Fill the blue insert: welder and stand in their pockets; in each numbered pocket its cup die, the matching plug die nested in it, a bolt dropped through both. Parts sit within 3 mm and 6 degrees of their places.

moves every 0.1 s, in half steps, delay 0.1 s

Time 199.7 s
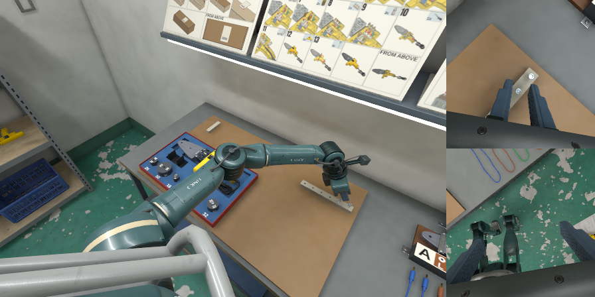C545 R580603221501600500547500412110e542564159 L601671360547588492482500402024e501617353

L500514500
L500528500
L500534500
L500526500
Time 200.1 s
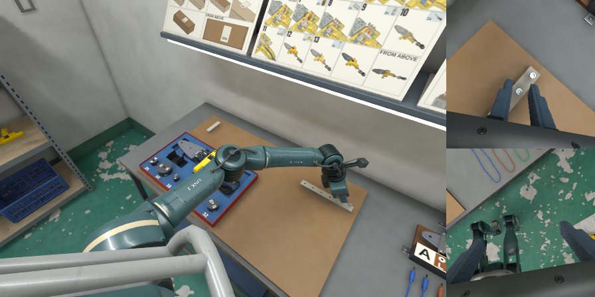C545 R580603221501600500547500412110e542564159 L601674360547588492482500402024e501618353

L499516498
L500504500
hold
hold
hold
L500500500500500500476
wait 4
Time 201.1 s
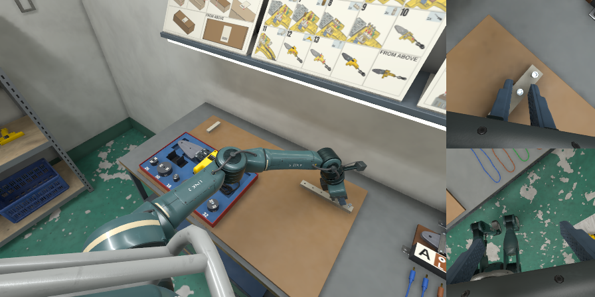C545 R580603221501600500547500412110e542564159 L601678360547588492482500402024e501620353

hold
hold
hold
hold
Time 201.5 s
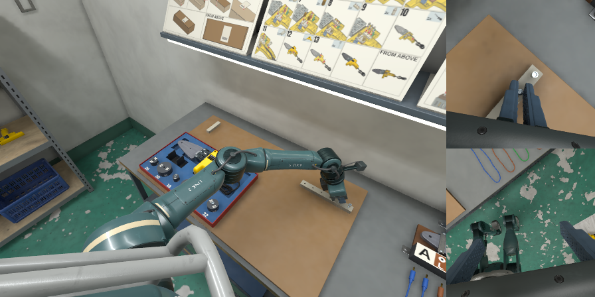C545 R580603221501600500547500412110e542564159 L601678360547588492482500402009e501620353

hold
L500488500
L500470500
L498448501
L494430502
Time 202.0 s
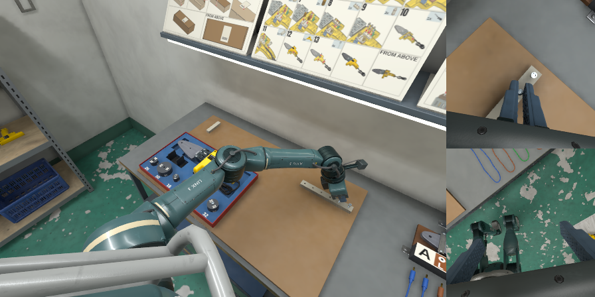C545 R580603221501600500547500412110e542564159 L601675360547588492482500402009e501619353

L475428505
L446442513
L420464521500502500500
L405484524500504500500
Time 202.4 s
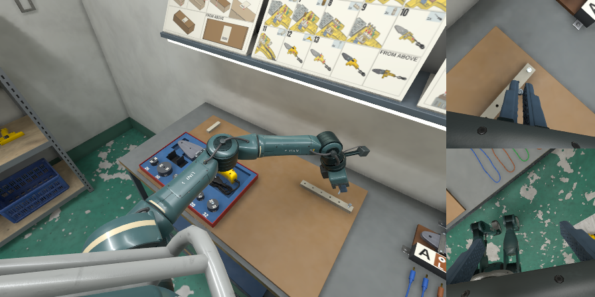C545 R580603221501600500547500412110e542564159 L595660361547588492482501402009e494611359

L398498524498504501500
L398502524498504501500
L398504524e402498533
L398502524498504501500e400496524
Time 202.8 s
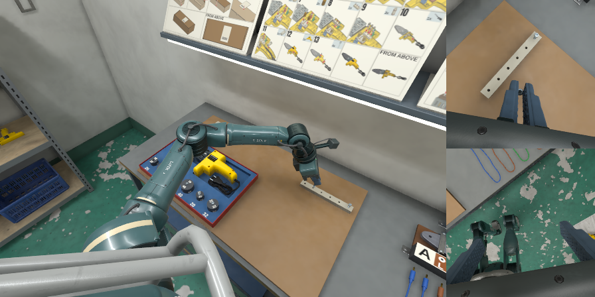C545 R580603221501600500547500412110e542564159 L573658366547588491480501402009e472609370

L398502524498504501500e399506518
L398502524501504502500
L399502525501504502500
L399500525
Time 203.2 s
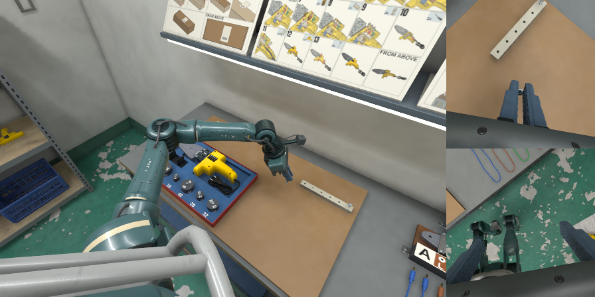C545 R580603221501600500547500412110e542564159 L551659371547588490478501403009e450610374

L398500524498504501500
L398502524
L399502525500504500500
L399500525500504500500
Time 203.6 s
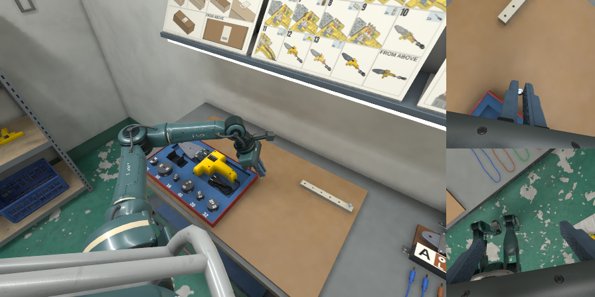C545 R580603221501600500547500412110e542564159 L528659377547588489475501403009e428615372

L398500524
L398502524498502501500
L399502525498504501500
L400502524e438528458
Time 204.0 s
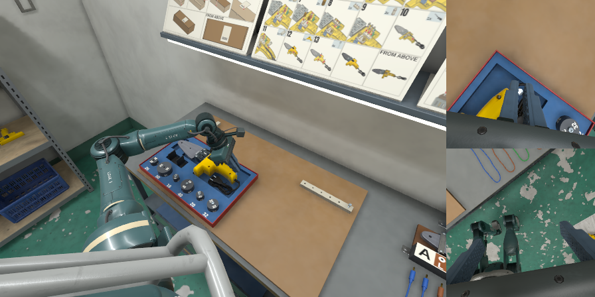C545 R580603221501600500547500412110e542564159 L506659382547588488473501404009e409620365

L400500524501504502500e441528456
L399500522e448524456
L398500524e451524453
L399500525500504500500e458520456
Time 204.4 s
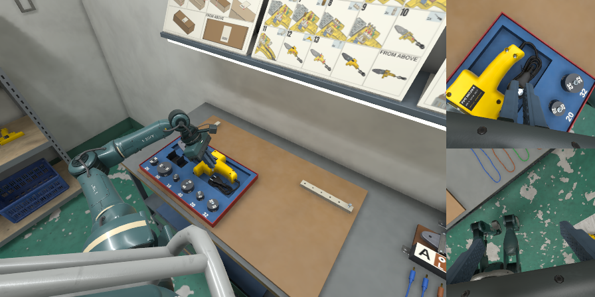C545 R580603221501600500547500412110e542564159 L483659387546588487471501404009e396626355

L399500525e466516460
L399502525499504503500e471514464
L399500522e476512468
L398500524498502501500e481510472
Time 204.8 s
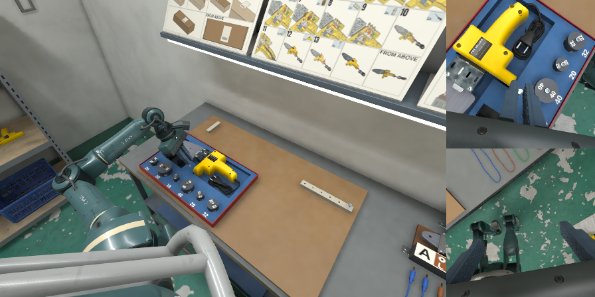C545 R580603221501600500547500412110e542564159 L461659393546588486468501405009e388630346

L402504523500504500500
L409512523
L429520517
L458526509
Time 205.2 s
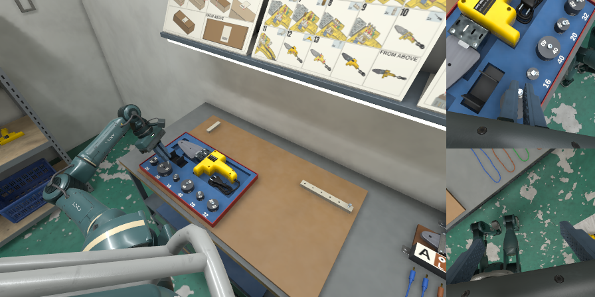C545 R580603221501600500547500412110e542564158 L442660397546588485466501406009e384631340

L482524505
hold
L500502500
L500500500
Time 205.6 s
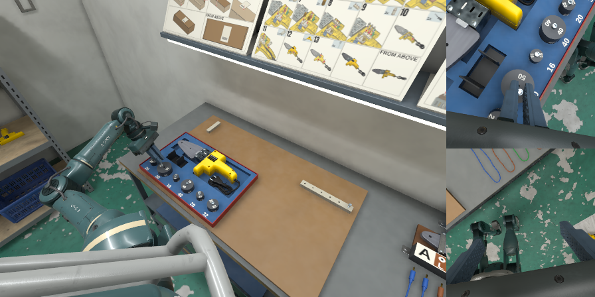C545 R580603221501600500547500412110e542564158 L433665399545588485466501406009e383631339

hold
hold
L503500501500502500500
hold
L500500500
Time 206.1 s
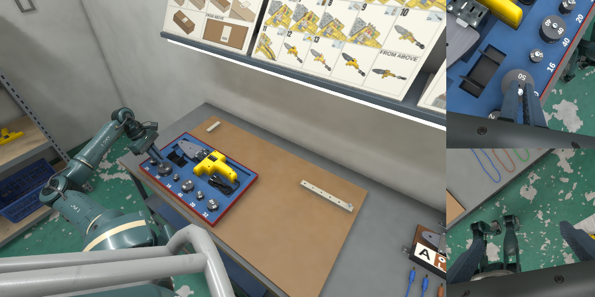C545 R580603221501600500547500412110e542564158 L434665399545588485466501406009e383631339

L502500499
L506500498
L511502498
L509504499
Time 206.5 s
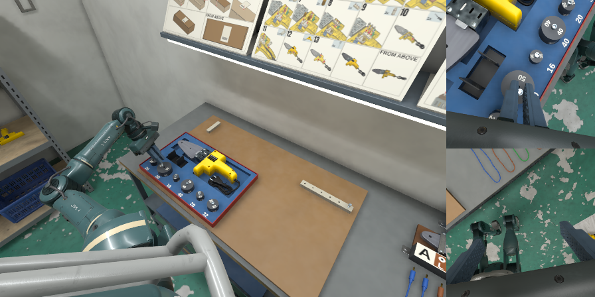C545 R580603221501600500547500412110e542564158 L434665399545588484466501406009e383631339

L504508499
L502510499
L500510500e501512497
L500510500e501512497
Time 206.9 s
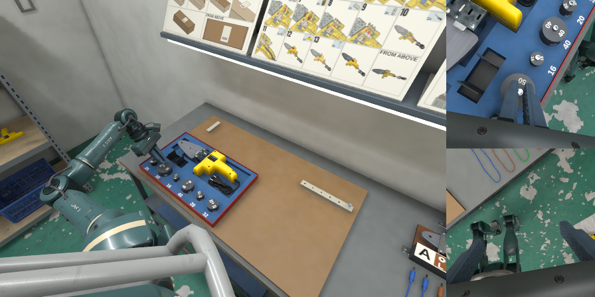C545 R580603221501600500547500412110e542564158 L435666399545588484466501406009e383631339

L500510500e500502500
L500510500e499500498
L500510500
L500510500
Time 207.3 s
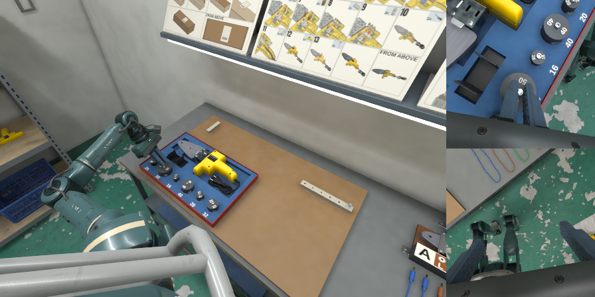C545 R580603221501600500547500412110e542564159 L435669399545588484466501406009e383633339

L500510500
L500510500
L500510500
L500510500
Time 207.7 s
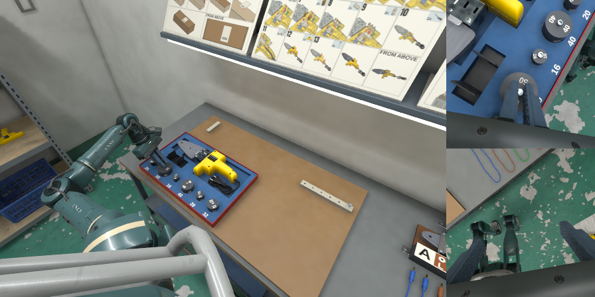C545 R580603221501600500547500412110e542564159 L436671399545588484466501406009e383633338

L500510500
L500508500
hold
hold
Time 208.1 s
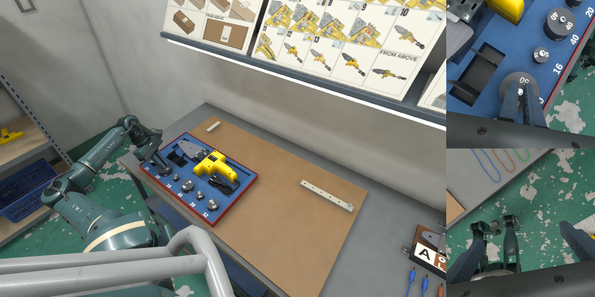C545 R580603221501600500547500412110e542564159 L436673399545588484466501406009e383633338

hold
L500500500500500500516
hold
hold
hold
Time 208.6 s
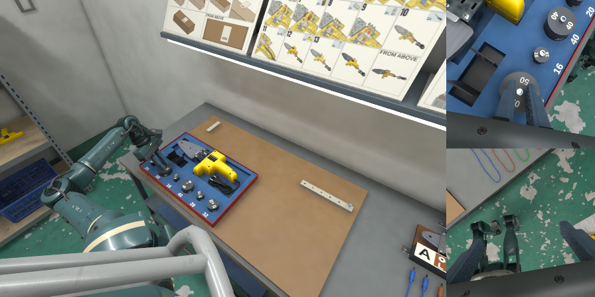C545 R580603221501600500547500412110e542564159 L436673399545588485466501406020e383633338

L500498500
L500496500
L500486500
L503470498
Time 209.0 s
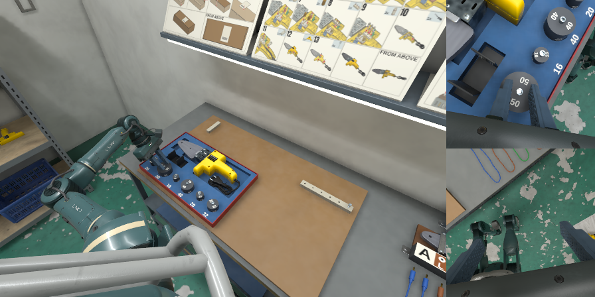C545 R580603221501600500547500412110e542564159 L436673399545588485466501406025e383633338

L523458494500498500500
L550454488500496500500e507498510
L573466482500494500500e511500517
L589484478500492500500e512498518
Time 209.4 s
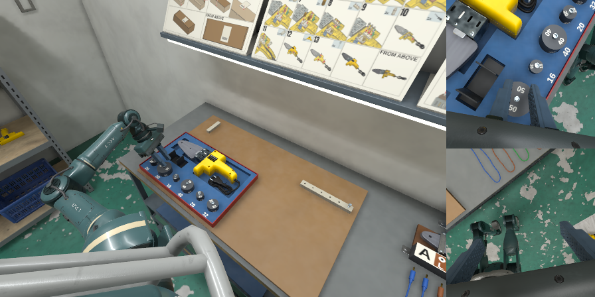C545 R580603221501600500547500412110e542564159 L439666398545588485467501406025e384632340

L597498475500490500500e515494522
L600502476500490500500e518492526
L599504474499492498500e524492532
L599502474499492498500
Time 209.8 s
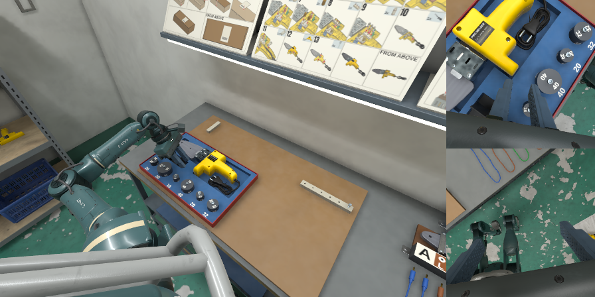C545 R580603221501600500547500412110e542564159 L461663392546588488474501404025e387631345

L599502474500492500500
L599502474500490500500
L599502474499490498500
L598502477501492497500
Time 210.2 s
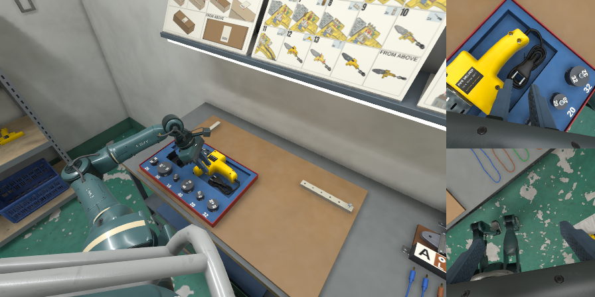C545 R580603221501600500547500412110e542564159 L483663386546588491480500402025e394626353

L598502477502492499500
L599502474500492500500
L599502474500492500500
L597502475500490500500
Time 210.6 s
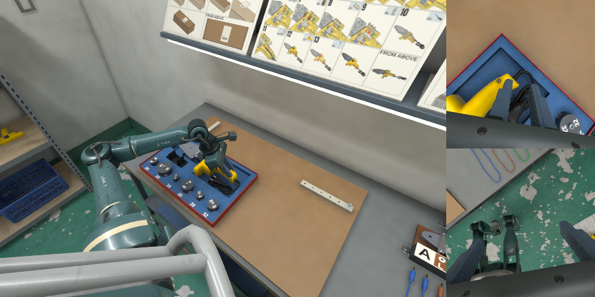C545 R580603221501600500547500412110e542564159 L502663382547588493485501401025e407621364

L599502474500490500500
L599502474500492500500
L598500477501492497500e588474523
L598500477501490497500
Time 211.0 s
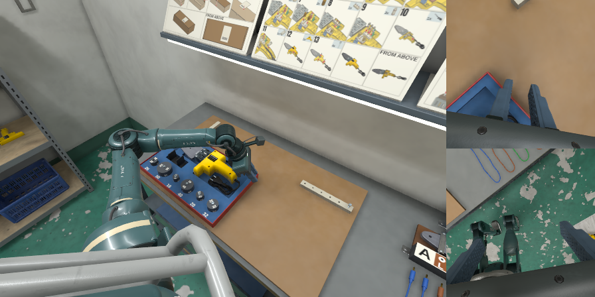C545 R580603221501600500547500412110e542564159 L527664375547588496492500400025e426616372

L597500475502490499500
L599502474500492500500
L599502474500492500500
L599502474500492500500
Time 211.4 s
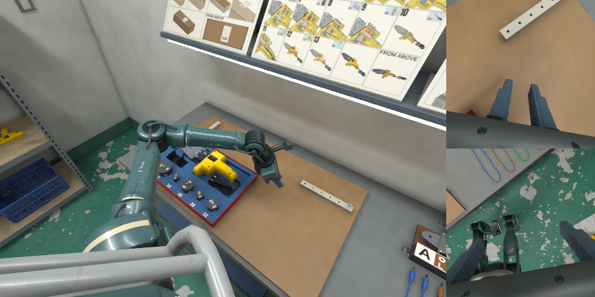C545 R580603221501600500547500412110e542564159 L548664370548588500499500400025e448611374

L597502475502490499500
L597502475502490499500e599486474
L600500476501492497500
L600500476499492498500
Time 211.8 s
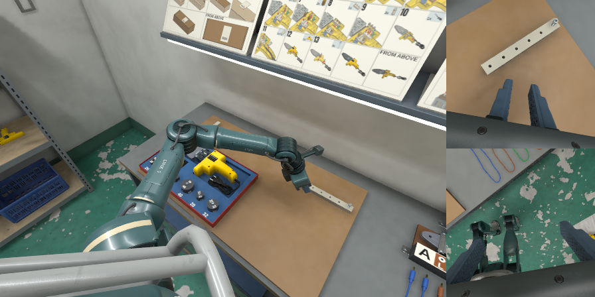C545 R580603221501600500547500412110e542564159 L570665364547588503506500400025e470608371

L597502475500492500500
L597502475500492500500
L594504478502490499500
L587512479502492499500
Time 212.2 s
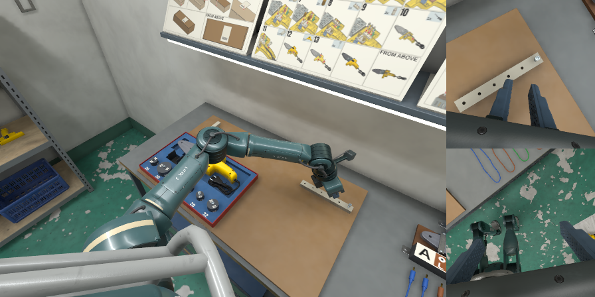C545 R580603221501600500547500412110e542564159 L589665359547588505511500401025e492610360

L568520483502494499500
L538528491
L514524500
hold
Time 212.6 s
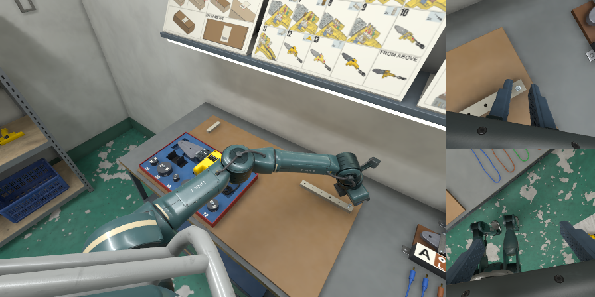C545 R580603221501600500547500412110e542564159 L607669354547588508517500401025e506614348

L501502502
hold
hold
hold
L498514501
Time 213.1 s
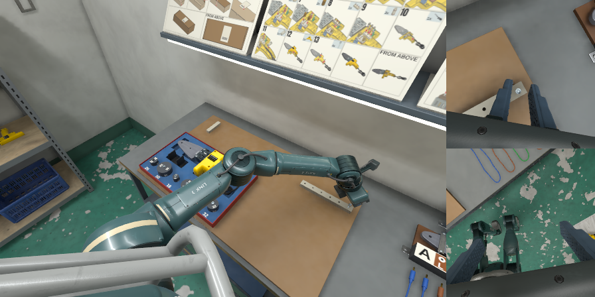C545 R580603221501600500547500412110e542564159 L607671355547588508517500401025e507615347

L500528500
L501532502
L500528500
L500516500
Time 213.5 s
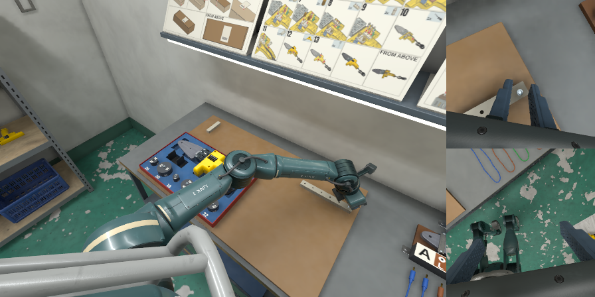C545 R580603221501600500547500412110e542564159 L607676355547588508517500401025e507618347

hold
L500500500
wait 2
L500500500500500500476
hold
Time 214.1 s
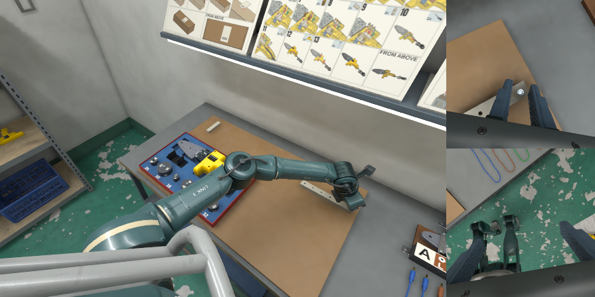C545 R580603221501600500547500412110e542564159 L607678355547588508517500401025e507619347

hold
hold
hold
hold
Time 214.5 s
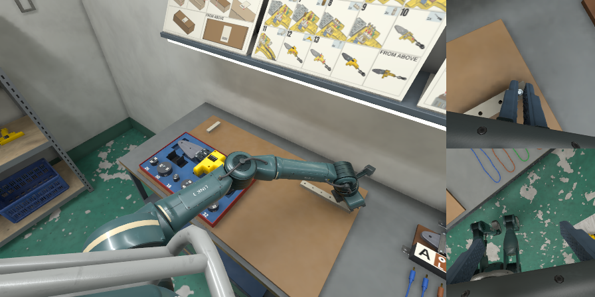C545 R580603221501600500547500412110e542564159 L607678355547588508517500401009e507619347

L500496500
L500480500
L500458500
L496436501
L486424505
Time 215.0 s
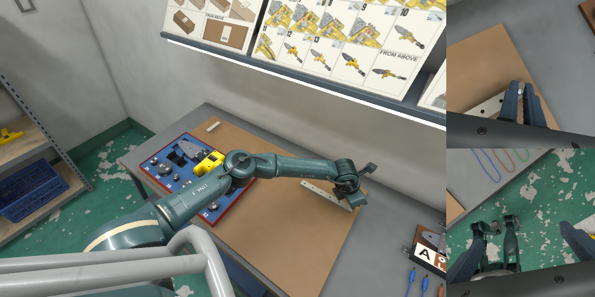C545 R580603221501600500547500412110e542564159 L607673355547588508517500401009e507617347

L459434514498502501500
L430454521498504501500
L410476527500504500500
L401494529500504500500
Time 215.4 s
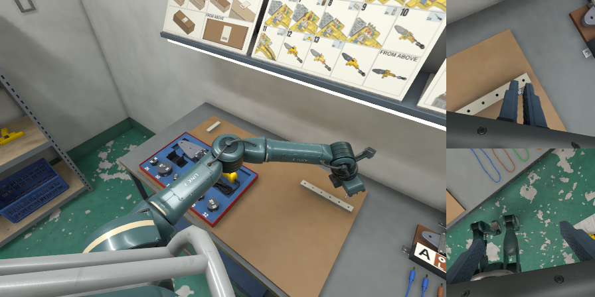C545 R580603221501600500547500412110e542564159 L598659358547588507516500401009e498608355

L398502531498506501500e403488556
L398502531498506501500
L398502531498506501500
L397504529499506503500
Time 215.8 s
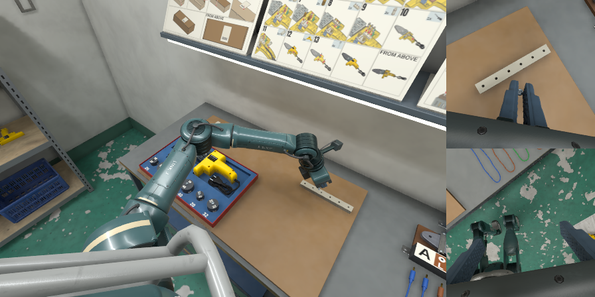C545 R580603221501600500547500412110e542564159 L577658364548588506512500401009e476606368

L398502531501506502500
L398502531500506500500
L398502531498506501500
L398502531498506501500
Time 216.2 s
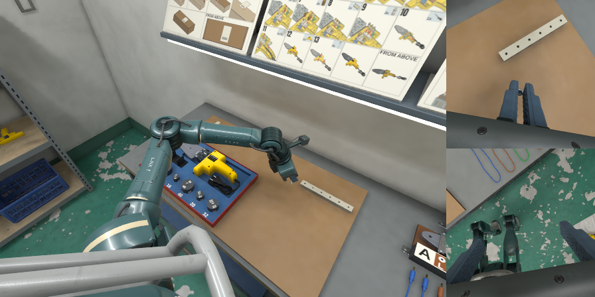C545 R580603221501600500547500412110e542564159 L554659370548588504508500400009e453608374

L398502531500506500500
L398502531501506502500
L399500530
L399500530498506501500
